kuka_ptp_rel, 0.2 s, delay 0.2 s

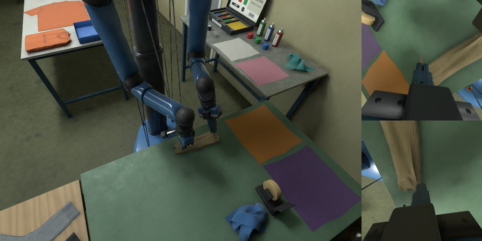R joints -22 13 86 0 -99 -68, 486 -49 228, 0 0 -100, 100 0 0, 0. L joints -22 -3 112 -14 -83 -34, 492 104 288, 48 6 -87, -71 -56 -43, 2. Torso joints 800. Base. Camera 896 -270 1007, -56 28 -78, 42 91 2

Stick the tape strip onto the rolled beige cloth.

L: PTP_REL {A1 -0.95, A2 -2.47, A3 0.70, A4 -0.10, A5 3.76, A6 -6.22}
L: GRIP(0.4)
